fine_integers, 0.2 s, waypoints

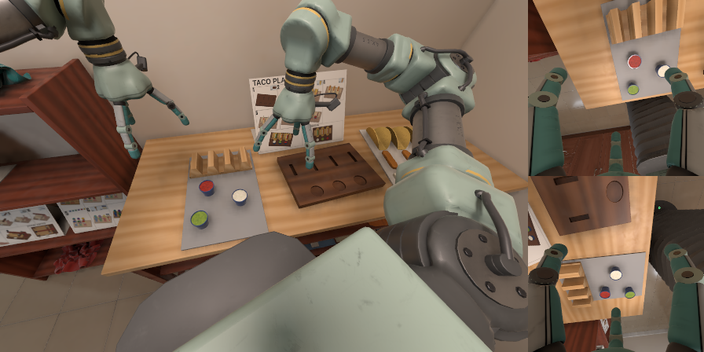R 378 -267 241, -3 8 -100, -61 79 8, 142, tips 0 -82 147, 71 41 147, -71 41 147. L 545 30 292, 0 0 -100, 0 -100 0, 142, tips 0 82 147, 71 -41 147, -71 -41 147. Base. Head -29 50. Camera 94 -39 554, 56 -31 -77, -48 -88 0
37846,-26655,24147,10032,-29696,-1339,14210,0,-8183,14668,7069,4080,14675,-7071,4081,14673,54506,3050,29164,-31408,-36,28,14210,0,8202,14656,7109,-4105,14653,-7109,-4105,14653,0,0,0,-5021,8783

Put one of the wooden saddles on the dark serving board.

38116,-26144,25199,10700,-29475,-90,14210,0,-8180,14669,7068,4079,14675,-7068,4079,14675,54523,3104,29154,-31421,-35,9,14210,0,8202,14656,7109,-4105,14653,-7109,-4105,14653,34,85,1,-5016,8782
